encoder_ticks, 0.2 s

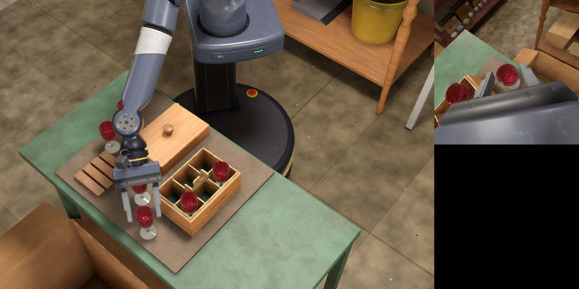R joints 34 64 62 71 27 87, 703 -317 100, 77 1 -64, 0 -100 0, 58. Torso joints 503. Base. Camera 1408 -242 1260, -60 9 -79, 18 98 -2
2435,2774,2755,2860,2358,3040,58,503,0,0,2048

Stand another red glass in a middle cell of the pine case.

2435,2778,2753,2864,2357,3036,58,503,0,0,2048
